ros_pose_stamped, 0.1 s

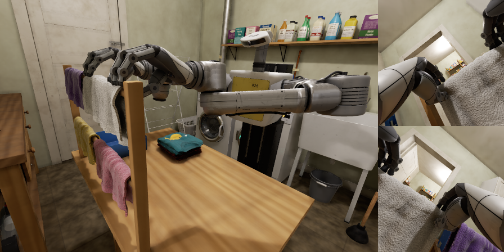R 881 -19 1195, 85 3 -53, 53 2 85, 26, tips 15 28 134, 25 70 136, 7 71 135, -11 70 131. L 882 165 1197, 85 -4 -53, -53 2 -85, 26, tips 15 -29 134, 24 -72 135, 6 -70 135, -11 -68 132. Base. Camera 1026 521 1252, -63 -69 -34, -75 66 4
right_pose: {position: {x: 0.8809, y: -0.0186, z: 1.1953}, orientation: {x: 0.608, y: 0.628, z: 0.349, w: 0.339}}
right_gripper: {position: 0.0258}
right_thumb: {thumb_x: 0.0149, thumb_y: 0.0284, thumb_z: 0.1340}
right_index: {index_x: 0.0249, index_y: 0.0703, index_z: 0.1355}
right_middle: {middle_x: 0.0066, middle_y: 0.0706, middle_z: 0.1353}
right_ring: {ring_x: -0.0113, ring_y: 0.0701, ring_z: 0.1313}
left_pose: {position: {x: 0.8824, y: 0.1653, z: 1.1967}, orientation: {x: -0.604, y: 0.631, z: -0.352, w: 0.337}}
left_gripper: {position: 0.0260}
left_thumb: {thumb_x: 0.0150, thumb_y: -0.0290, thumb_z: 0.1342}
left_index: {index_x: 0.0245, index_y: -0.0725, index_z: 0.1351}
left_middle: {middle_x: 0.0065, middle_y: -0.0698, middle_z: 0.1353}
left_ring: {ring_x: -0.0112, ring_y: -0.0683, ring_z: 0.1317}
base: {forward: 0.0000, left: 0.0000, turn_left: 0.000}

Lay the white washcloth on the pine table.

right_pose: {position: {x: 0.8810, y: -0.0187, z: 1.1954}, orientation: {x: 0.608, y: 0.628, z: 0.349, w: 0.339}}
right_gripper: {position: 0.0183}
right_thumb: {thumb_x: 0.0159, thumb_y: 0.0320, thumb_z: 0.1340}
right_index: {index_x: 0.0249, index_y: 0.0648, index_z: 0.1355}
right_middle: {middle_x: 0.0066, middle_y: 0.0656, middle_z: 0.1353}
right_ring: {ring_x: -0.0113, ring_y: 0.0651, ring_z: 0.1313}
left_pose: {position: {x: 0.8823, y: 0.1652, z: 1.1967}, orientation: {x: -0.604, y: 0.631, z: -0.352, w: 0.337}}
left_gripper: {position: 0.0075}
left_thumb: {thumb_x: 0.0159, thumb_y: -0.0321, thumb_z: 0.1341}
left_index: {index_x: 0.0245, index_y: -0.0685, index_z: 0.1351}
left_middle: {middle_x: 0.0065, middle_y: -0.0648, middle_z: 0.1353}
left_ring: {ring_x: -0.0113, ring_y: -0.0623, ring_z: 0.1317}
base: {forward: 0.0001, left: -0.0001, turn_left: 0.000}
